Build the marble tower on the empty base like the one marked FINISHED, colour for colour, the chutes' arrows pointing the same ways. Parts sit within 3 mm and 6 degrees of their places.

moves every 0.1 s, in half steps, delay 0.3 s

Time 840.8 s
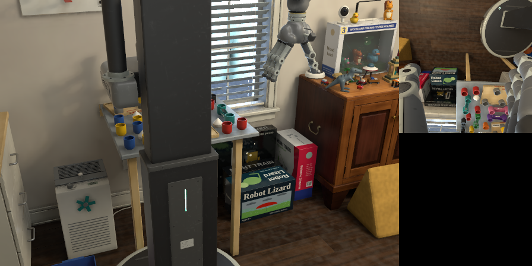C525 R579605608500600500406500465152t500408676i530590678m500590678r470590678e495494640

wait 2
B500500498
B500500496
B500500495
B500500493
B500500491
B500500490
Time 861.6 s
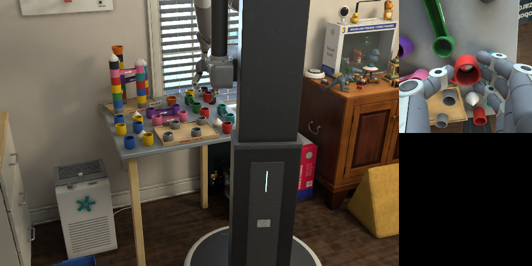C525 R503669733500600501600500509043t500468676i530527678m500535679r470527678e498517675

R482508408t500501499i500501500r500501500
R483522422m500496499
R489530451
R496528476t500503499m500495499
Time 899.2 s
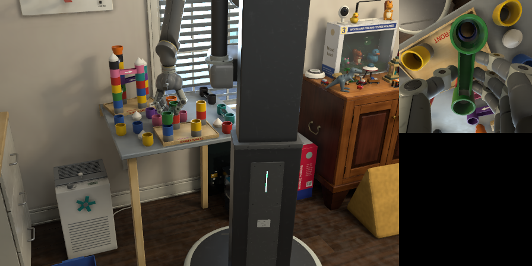C525 R464670674500600500401500516023t500476675i530523678m500522678r470522678e490507661

R502508501
R500502500
hold
hold
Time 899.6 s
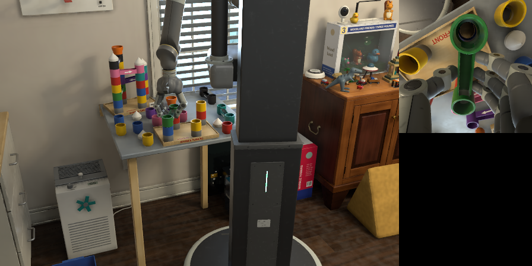C525 R464673674499600500401499516023t500476675i530523678m500522678r470522678e489509661

hold
Rt500503499i500498499m500498499r500498499
Rt500501500i500499500m500499500r500499500
R500500500t500498500i500502500m500502500r500502500
R500494500t500497500i500503500m500503500r500503500
R500474500t500496500i500504500m500504500r500504500
R495450497500498500500t500500499i500501500m500501500r500501500
R476434486500488500500t500492500i500508500m500508500r500508500
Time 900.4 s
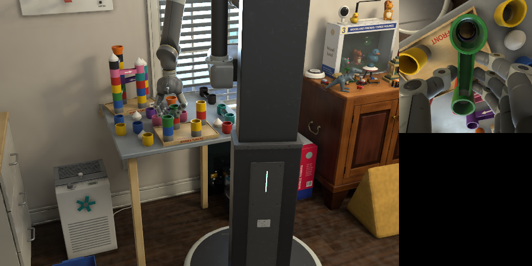C525 R464672674499600500401499516025t500474676i530524678m500523678r470523678e490508661

R454432475499476498500t500486500i500513500m500514500r500514500
R433446464499460498500
R422466456499446498500i500508500
R423494452500440500500
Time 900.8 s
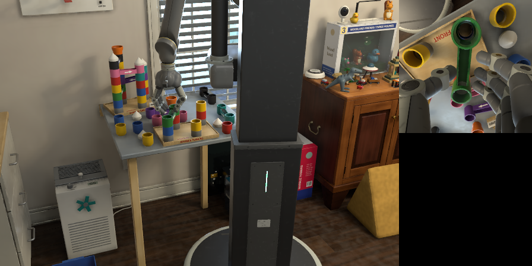C525 R460661672499600500400499510035t500470675i530529678m500528678r470528678e494499656

R431520450500440500500
R448548454500442500500
R468570459500442500500
R487576468498442501500
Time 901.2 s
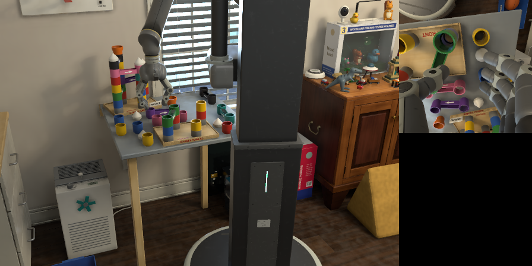C525 R444656662500600500405500469057t500459675i530539678m500539678r470539678e489501653

R501568479499446502500
R508552490501464502500
R511536493501484502500
R505518495501494502500
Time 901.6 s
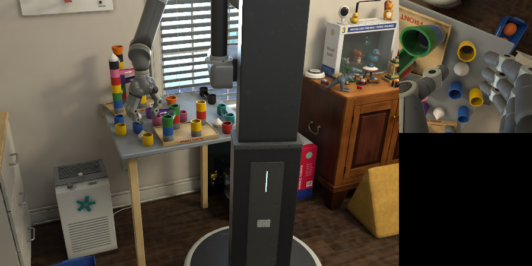C525 R438671654501600500427500431057t500459675i530539678m500539678r470539678e480514655

R502504499
hold
hold
R501514502500502500500
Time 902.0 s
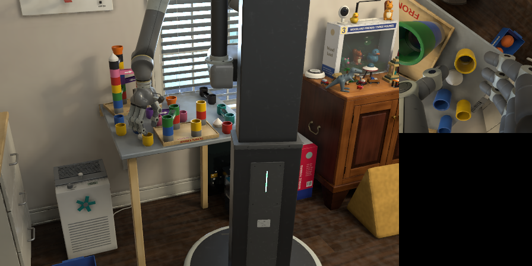C525 R439677653500600500437500422057t500459675i530539678m500539678r470539678e478517654

R501530502
R502536499
R499532498500500500500
R499526498t500503500i500499500m500498500r500498500
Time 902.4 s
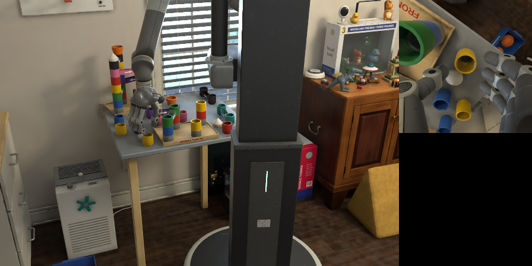C525 R439680653500600500436500423057t500459675i530539678m500539678r470539678e476520654

R500520500i500497500m500497500r500497500
R502514501t500504500i500495500m500495500r500495500
R501508502t500504500m500495500r500495500
Rt500504500i500495500m500495500r500495500
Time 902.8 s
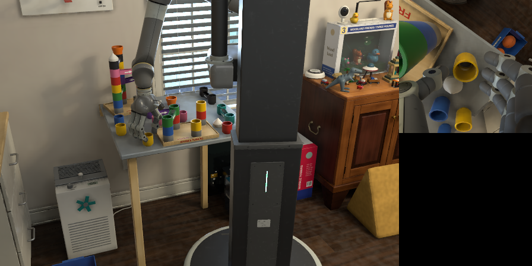C525 R439686653500600500436500423056t500459675i530539678m500539678r470539678e474525654

Rt500504500i500495500m500495500r500496500
Rt500504500r500497500
Rt500506499m500497499r500497499
R500496500t500511498i500496499m500494499r500494499
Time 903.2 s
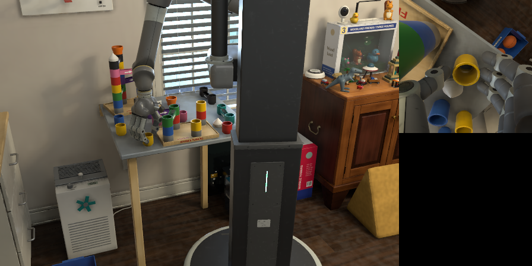C525 R439688653500600500436500423046t500464675i530533678m500533678r470533678e473526654

R500472500t500512497i500495499m500493498
R502444499t500509498i500497499
R502418499i500497500r500497500
R506404500t500503500i500499500m500492499r500499500
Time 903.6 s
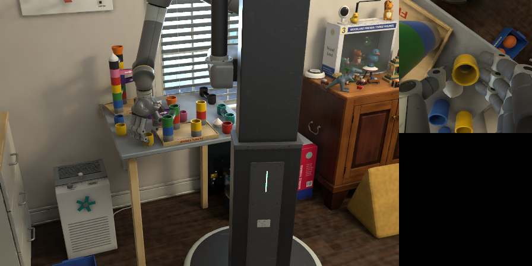C525 R439687653500600500436500423041t500468675i530529677m500533678r470528677e474524654

R515400502t500501500i500501500r500501500
R526402505t500501500m500493499
R544412511t500501500i500502501m500494499r500502501e565426495
R562428515t500501500i500502501m500495499r500502501
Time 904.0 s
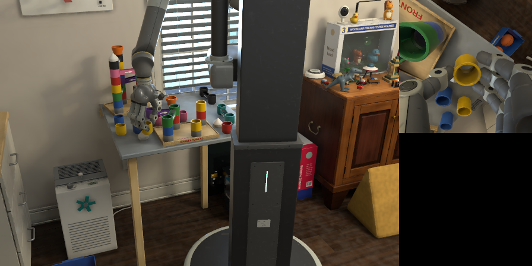C525 R440668653499600500436500423041t500469675i530526677m500534679r470525677e484508654

R571458517
R571484517t500501500r500501500
R553506513i500501500m500496499
R531516508t500501500r500501500
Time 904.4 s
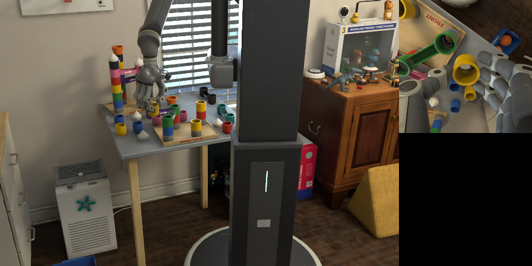C525 R451651655499600500436500423042t500467676i530529678m500533679r470528678e498493653

R514512505t500501500
R504504501
hold
hold
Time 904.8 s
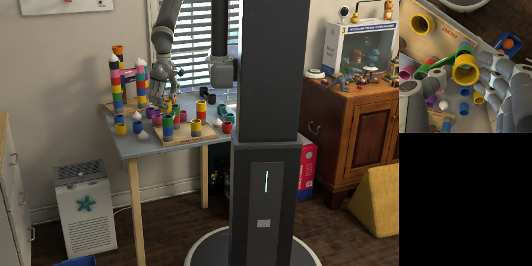C525 R461652658500600500436500423043t500466676i530529678m500533679r470528678e501492655

R500510500t500501499
R500520500
R500522500
R499520498
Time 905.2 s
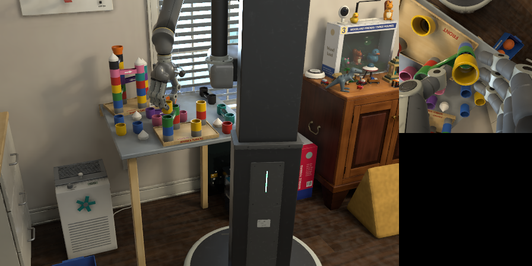C525 R461653658500600500436500423043t500466676i530530678m500532678r470528678e500493655

R500518500t500503500m500496500
R500514500t500504500i500499500r500499500
R500510500t500504499m500495499
R500508500t500503499m500496499
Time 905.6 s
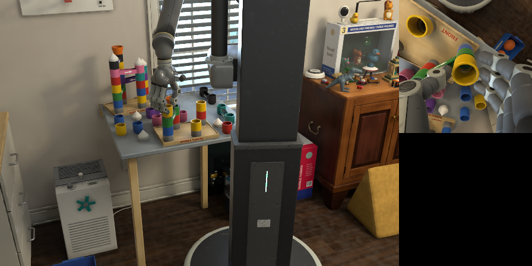C525 R461658658500600500436500423043t500466676i530530678m500532678r470528678e496496655

Rt500502499
Ri500501500r500501500
Rt500501500m500497499
hold
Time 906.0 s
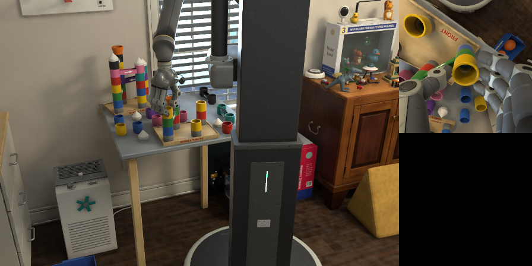C525 R461659658500600500436500423043t500466676i530530678m500532678r470529678e495497655

Rm500498500
Rt500501500m500499500
R502500499t500499500m500501500
R502498499t500498500i500502500m500502500r500502500
R500494500t500496500i500504500m500503500r500504500
R497480503t500495500i500505500m500504500r500505500
R490466509t500494500i500508500m500506500r500509500
R465474526
R441490544
R426506557
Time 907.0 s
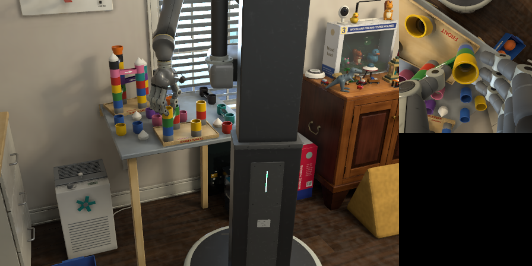C525 R460656658500600500436500423050t500462676i530534678m500536679r470533678e498495655

R417514563r500501500
R417520563
R417524563
R417526563
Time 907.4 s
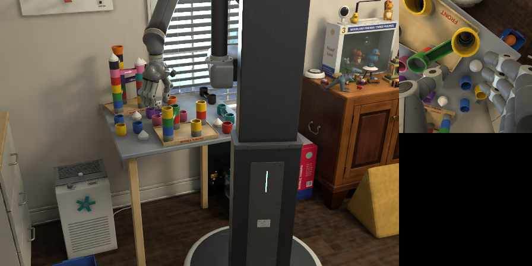C525 R447655669500600500436500423057t500459676i530539678m500540679r470539678e497503663

R417528563
R417530563
R419534561
R421536560
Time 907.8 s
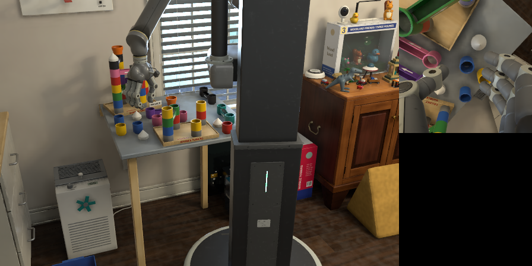C525 R429660683501600499436500423058t500459676i530539678m500540679r470539678e490518669

R425536559
R429538554502500501500
R438540547
R457536532
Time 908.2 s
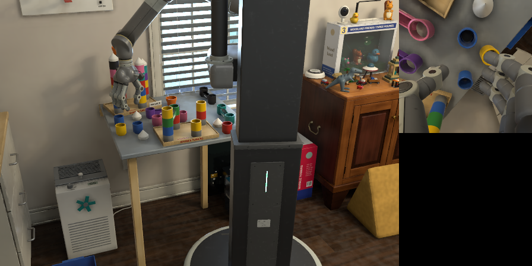C525 R411668696501600499436500423058t500459676i530539678m500540679r470539678e482539671

R476528519
R489516511
hold
hold
